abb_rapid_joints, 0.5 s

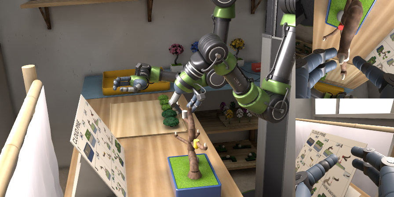R joints 27 -1 104 87 -91 1, 589 -233 267, 91 41 8, 39 -90 19, 22, tips 0 -20 146, 12 19 146, -12 19 146. L joints 4 15 126 24 -105 -165, 502 150 282, -12 -39 -91, 99 -9 -9, 25, tips 0 22 145, 12 -21 147, -12 -20 146. Torso joints 603. Base. Camera 1070 1118 734, -38 -86 -34, -90 43 -6
T_ROB_R: MoveAbsJ [26.7,-1.5,103.5,86.5,-90.7,0.6], vmax, fine, tool0;
T_ROB_R: g_MoveTo 22.3;
T_ROB_R: Set_thumb [0.0,-20.4,145.6];
T_ROB_R: Set_index [11.5,18.8,146.4];
T_ROB_R: Set_middle [-11.5,19.2,146.3];
T_ROB_L: MoveAbsJ [3.5,14.5,126.3,23.7,-104.6,-165.4], vmax, fine, tool0;
T_ROB_L: g_MoveTo 25.2;
T_ROB_L: Set_thumb [0.0,21.8,145.1];
T_ROB_L: Set_index [11.5,-20.9,146.7];
T_ROB_L: Set_middle [-11.5,-20.2,146.1];
Set_torso [603.1];
Set_base [0.0,0.0,0.0];

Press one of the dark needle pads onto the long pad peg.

T_ROB_R: Set_thumb [0.0,-20.4,145.7];
T_ROB_R: Set_index [11.5,18.5,146.3];
T_ROB_R: Set_middle [-11.5,19.3,146.2];
T_ROB_L: MoveAbsJ [5.3,18.5,126.8,25.4,-109.1,-164.5], vmax, fine, tool0;
T_ROB_L: Set_thumb [0.0,21.7,145.5];
T_ROB_L: Set_index [11.5,-20.8,146.7];
T_ROB_L: Set_middle [-11.5,-20.7,146.1];
